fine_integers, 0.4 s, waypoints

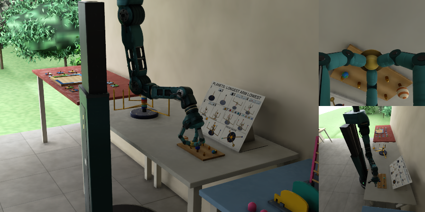R 272 -334 72, 0 0 -100, -27 96 0, 20, tips 0 -19 136, 16 9 136, -15 9 137. Base. Camera -468 -1933 769, 32 90 -28, 94 -34 0
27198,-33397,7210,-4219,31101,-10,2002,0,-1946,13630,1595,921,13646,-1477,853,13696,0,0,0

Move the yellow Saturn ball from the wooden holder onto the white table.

24225,-33483,4540,-3236,31244,59,509,0,-1833,13517,1295,721,13447,-1054,618,13485,-10,0,3
